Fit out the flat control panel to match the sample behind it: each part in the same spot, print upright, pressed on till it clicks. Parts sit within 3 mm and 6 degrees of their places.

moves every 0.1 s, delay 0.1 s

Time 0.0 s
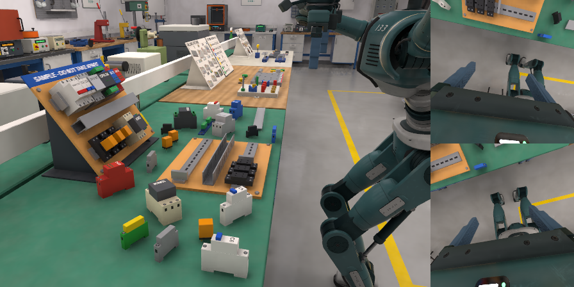C522 R590525530500600500527500596110e594495601 L563527467500600500527500596110e609479407

hold
B501501500
B502504500
B504508501
B507512501
B510515501
B512519501
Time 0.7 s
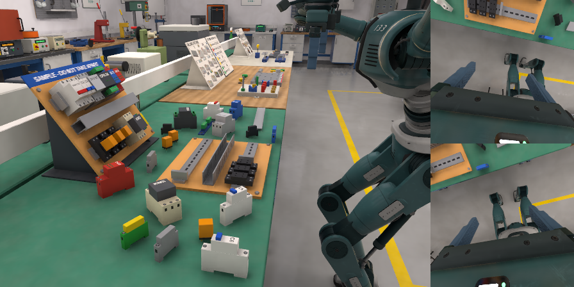C522 R588525527500600500527500596110e591495599 L561527464499600500527500596110e607479404

B514522502
B515525503
B517528503
B519531502
B520534502
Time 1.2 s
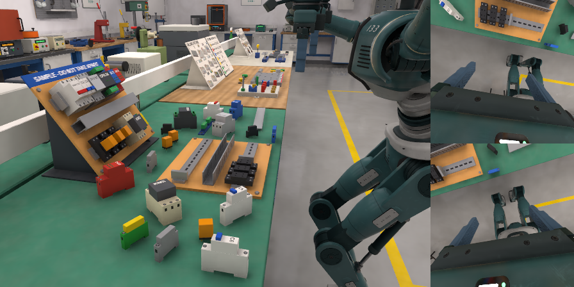C522 R577525517500600500526500597110e580495588 L551527454500600500527500596110e597479394

B521536503
B522537504
B523538504
B524539503
B524539503
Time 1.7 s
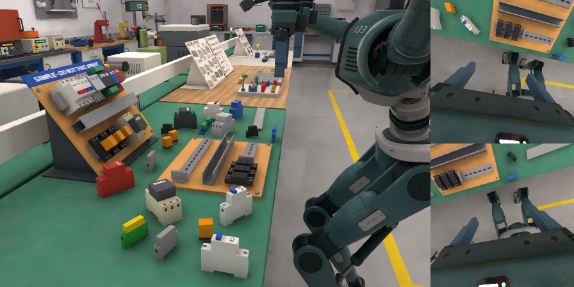C522 R561525501500600500525500597110e563495572 L536527437500600500525500597110e582479378

B524539503
B524539503
B523539503
B522538504
B522536503
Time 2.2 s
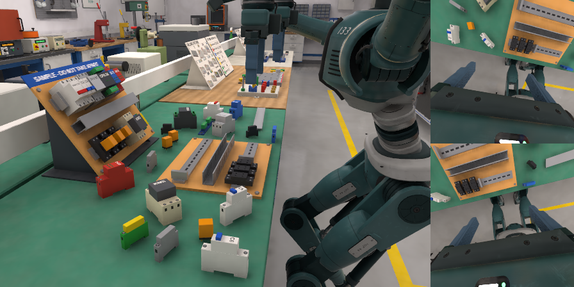C522 R543525483500600500524500597110e545495554 L519527419500600500524500597110e566479361

B521534503
B520532503
B518530503
B516527502
B514524502
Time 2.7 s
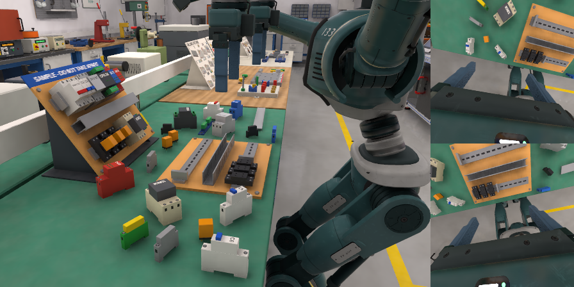C522 R528525467500600500523500597110e529495539 L505527403500600500523500597110e553479345

B513521502
B511518501
B508514501
B506510501
B504506501
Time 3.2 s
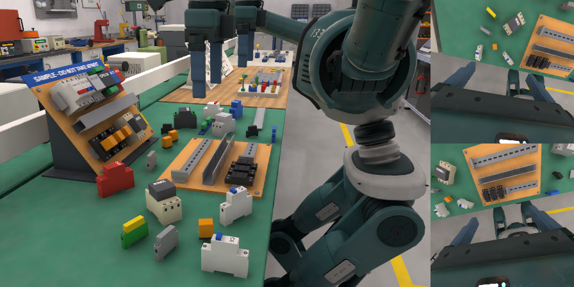C522 R520525458500600500522500598110e520495529 L496527394500600500523500597110e545479336

hold
hold
hold
hold
hold
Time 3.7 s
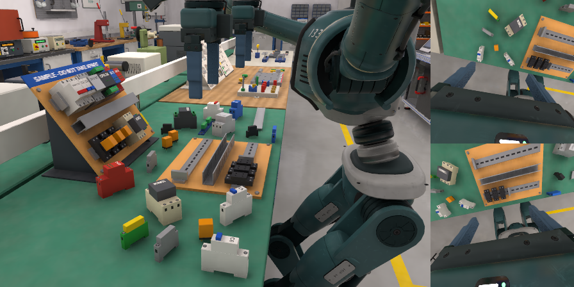C522 R519525457500600500522500598110e518495528 L495527393500600500523500597110e544479335

hold
R500496500e500496500 L500496500e500496500
R500489500e500489500 L500489500e500489500
R500482500e500482500 L500482500e500482500
R500477500e500478500 L500477500e500478500
R500473500e501475499 L500473500e501476501
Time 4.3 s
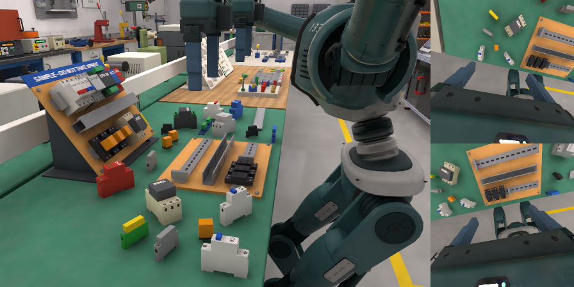C522 R518520457500600500522500598110e518491528 L495522392500600500522500597110e544475335

R500475500e501477499 L500475500e501477501
R500479500e500479500 L500478500e500479500
R500479500e500479500 L500479500e500479500
R500480500e500480500 L500480500e500480500
R500480500e500480500 L500481500e500480500
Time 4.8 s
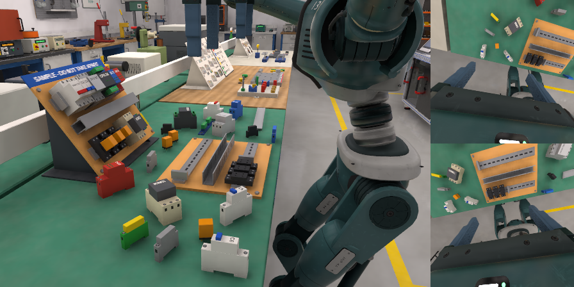C522 R518507456500600500522500598110e519478528 L495509392500600500523500597110e544463335

R500481500e500480500 L500481500e500480500
R500480500e500480500 L500480500e500480500
R500480500e500480500 L500480500e500480500
R500480500e500480500 L500480500e500480500
R500481500e500481500 L500481500e500481499
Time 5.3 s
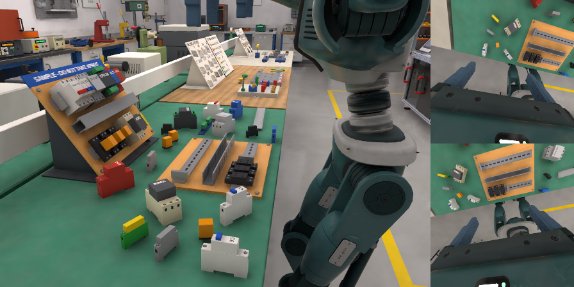C522 R518497456500600500522500598110e519468528 L495499392500600500523500597110e544452335

R500485500e499483501 L500485500e499482499
R500491500e499488501 L500491500e499487498
hold
hold
hold
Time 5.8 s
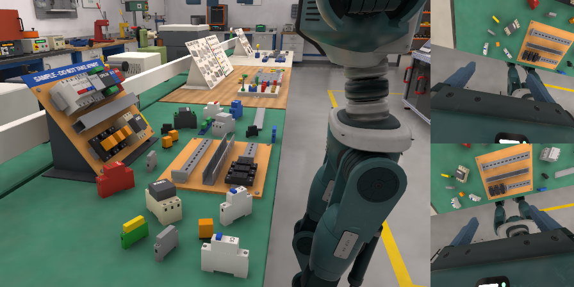C522 R519490456500600500522500598110e518460528 L495492392500600500523500597110e544445335

hold
hold
R500499503500499500500 L500502499500501500500
R499500509500497500460e505493510 L501506497500504500460
R497500522500493500460e511489525 L502516494500510500460
R495500535500488500460e517488538 L503526490500516500460
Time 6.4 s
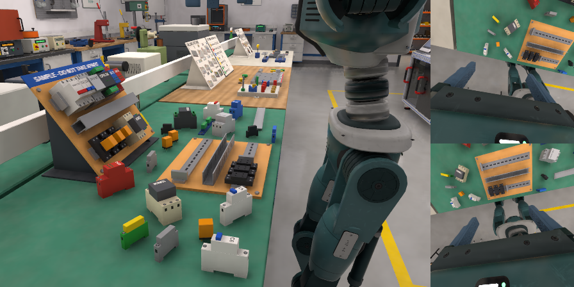C522 R518490458500600500520500598105e519460530 L495494392500600500525500597107e544446334

R493504549500484500462e526488550 L504536486500522500460
R491510558500481500500e535490557 L505542482500526500500
R491520563500479500500e534509557 L506546481500528500500
R491531564500479500500e531528553 L505546482500530500500
R491541564501479499500 L505546483499530500500e504589498
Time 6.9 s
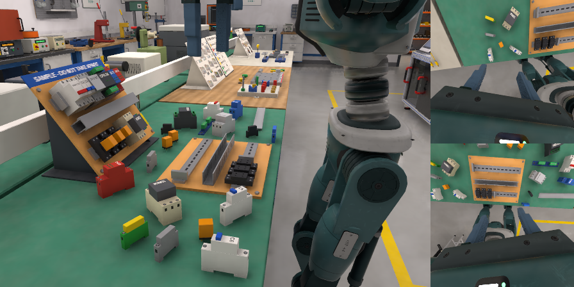C522 R514495484500600499490501600060e533457556 L498513384500600501561499579062e543471325

R491545564501479500500 L505547482499529500500e516570503
R491547564501479500500 L506547480499528500500e529546502
R491547564501479500500 L507547480499528500500e534526500
R491547564501478500500 L506547480499529500500e534511498
R491547564501478500500 L505547480499529501500e532506499
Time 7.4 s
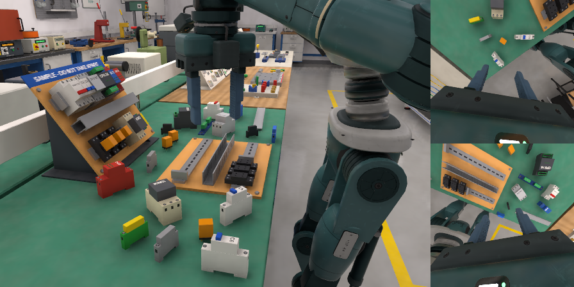C522 R509518518500600499454501589058e554476578 L501538374500600501593499537058e553505325

R490547564501479500500 L505546481500528501500e529508501
R490547564501479500500 L505546482500527501500e525511504
R490547564501479501500 L504546484499524500500e519513505
R490547564500479501500 L503545487499520500500e514510504
R490548564500479500500 L502539492500513501500e507504502
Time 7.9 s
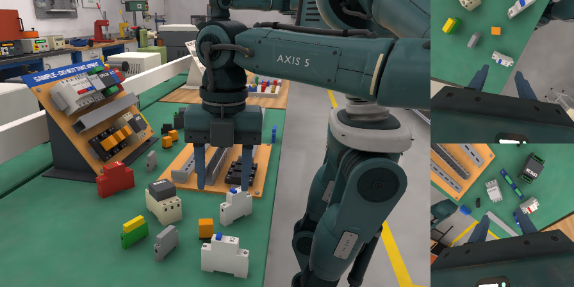C522 R505543552500600500423501564058e572486586 L504563364500600500599500488058e568510326

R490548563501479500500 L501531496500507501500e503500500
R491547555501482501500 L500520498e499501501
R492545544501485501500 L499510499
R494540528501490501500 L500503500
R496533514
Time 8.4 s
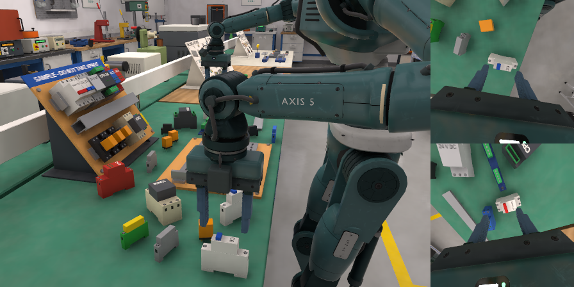C522 R501568582501600499406501534058e573492586 L504578362500600500597500475058e570511327

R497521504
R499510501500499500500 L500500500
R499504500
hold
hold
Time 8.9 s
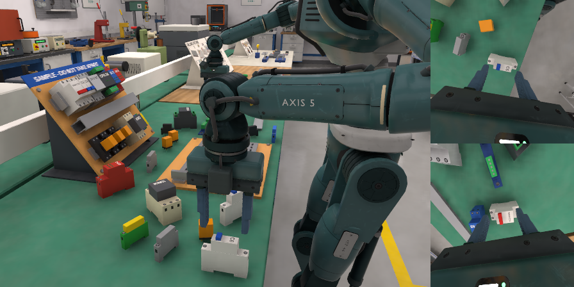C522 R500578585500600500405500530058e570496584 L504578362500600500597500475058e570511327

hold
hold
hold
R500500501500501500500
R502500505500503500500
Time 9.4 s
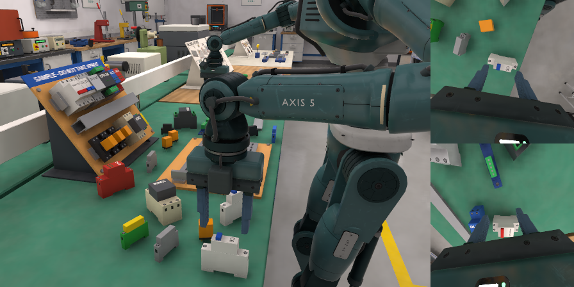C522 R499578585500600500405500530058e570496584 L504578362500600500597500475058e570511327

R504500511500506500500
R509500522500511500500
R512500530500515500500
R510500527500513500500
R506499518500508500500
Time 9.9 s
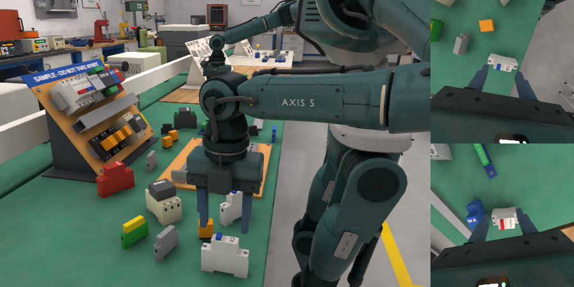C522 R503578594500600500410500544058e573496585 L504578362500600500597500475058e570511327

R503499508501504500500
R501500502
hold
hold
hold
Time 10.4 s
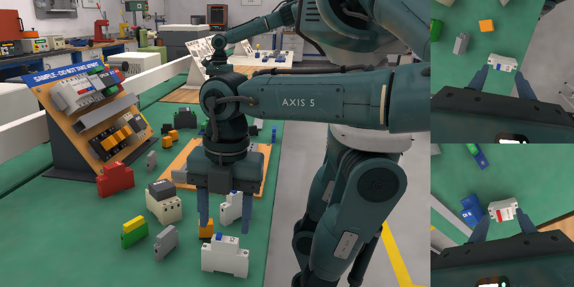C522 R504578599500600500414500551058e574496585 L504578362500600500597500475058e570511327

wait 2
R501500501
R501500503
R502501505499501500500
R502503505
R502509505500501500500
R502515503
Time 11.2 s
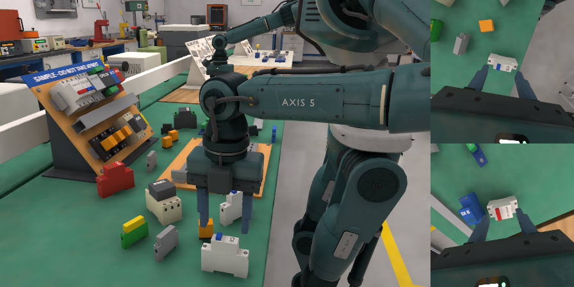C522 R505578600500600500414500552058e574496585 L504578362500600500597500475058e570511327

R501520502
R500521501
R500517501
R500511500
hold
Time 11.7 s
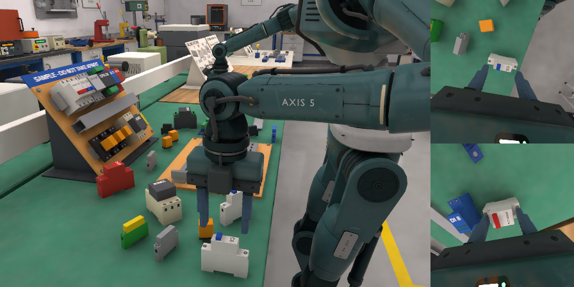C522 R506588601500600500415500552058e571500584 L504578362500600500597500475058e570511327

R500501500
hold
R500500500500500500477
hold
hold
hold
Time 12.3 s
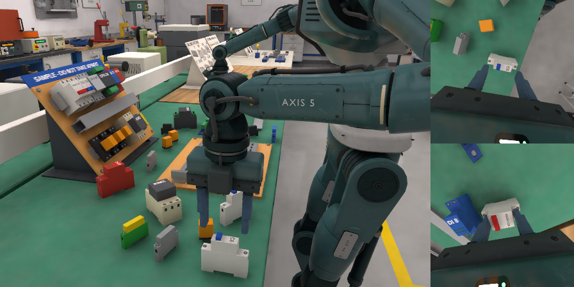C522 R506589601500600500415500552045e571500584 L504578362500600500597500475058e570511327

hold
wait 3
R500497500
R500492500
R500482500
R500472500
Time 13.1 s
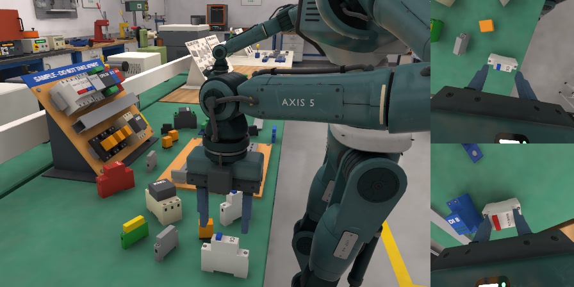C522 R506587601500600500415500552044e572500584 L504578362500600500597500475058e570511327

R500469500
R500472500
R500482500
R500492500
hold
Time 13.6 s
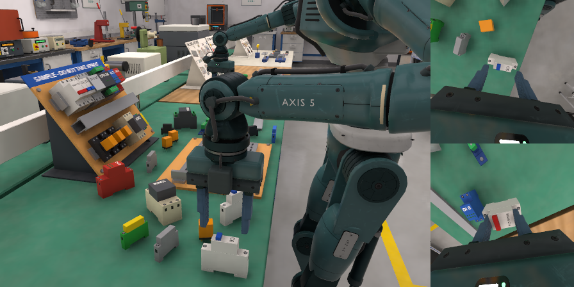C522 R506574601500600500415500552044e576495586 L504578362500600500597500475058e570511327

hold
R499495497
R498489491
R496478479500499500500
R494472466500498500500e504488502
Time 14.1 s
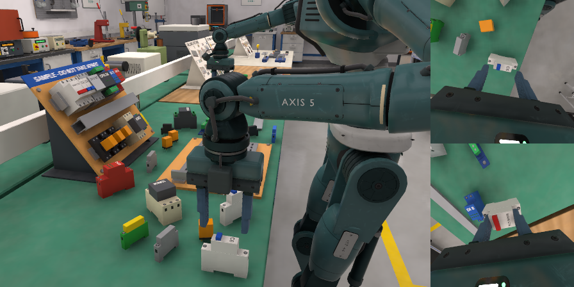C522 R505571599500600500414500552044e576494586 L504578362500600500597500475058e570511327

R492475452500497500500
R490484443500496500500
R489493439500496500500
R488498438499496500500
R489500438499496499500
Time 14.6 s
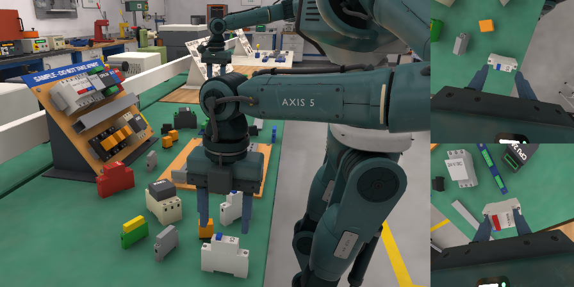C522 R500561571499600501411499547044e575491586 L504578362500600500597500475058e570511327

R489500438499497500500e471503491
R489500438500497500500
R489499438500496500500
R489500438500496500500
R489500438499496500500
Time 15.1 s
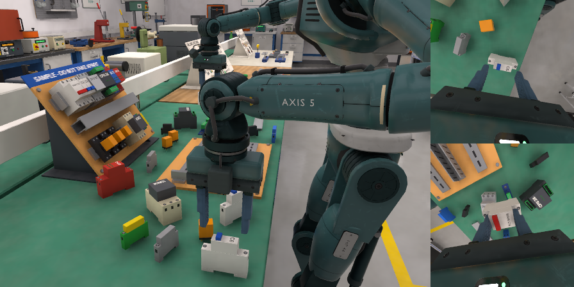C522 R495562538500600500409500540044e559494580 L504578362500600500597500475058e570511327

R489500438499496500500e461506474
R489499438500496500500e460503470
R489499439500497500500
R489500439500497500500
R489500438499496500500
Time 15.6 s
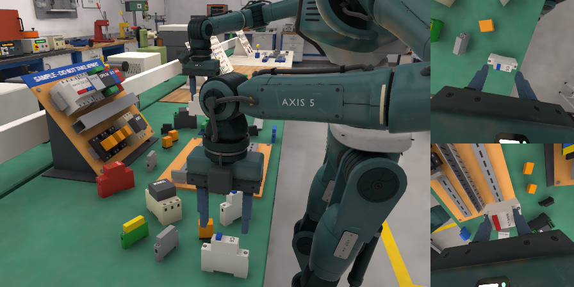C522 R489562505500600500406500535044e538498566 L504578362500600500597500475058e570511327

R489500438499496501500
R489500438500497501500
R489502438500497500500e474502449
R489508439500496500500e478504445
R489517441499496500500e484508444
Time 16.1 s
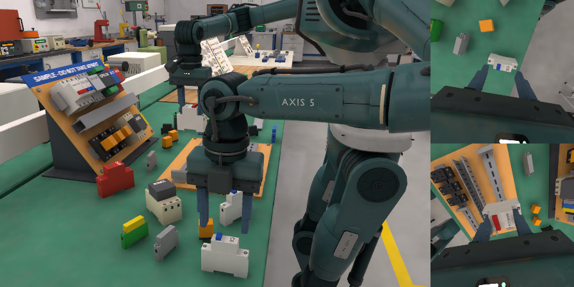C522 R483562472501600500404501528044e521501541 L504578362500600500597500475058e570511327

R491528448499497500500
R493536458500497501500
R495537474
R497531487
R499521497
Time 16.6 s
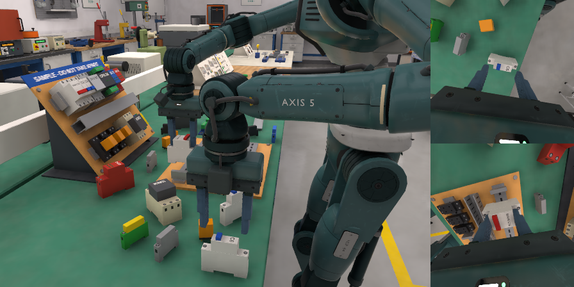C522 R479578450500600500403500524044e517508515 L504578362500600500597500475058e570511327

R500511500
hold
R500501500
hold
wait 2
R500500499 L500507499
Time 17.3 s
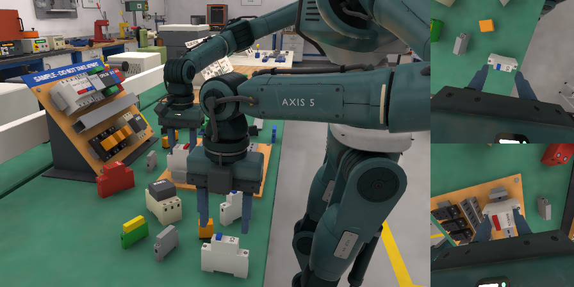C522 R479583449500600500403500524044e518511512 L504578362500600500597500475058e570511327

R499501496 L500515497
R499501493 L500521497
R499501492500499500500 L500522498
R498502494 L500518499
R499502495 L500512500500500500477
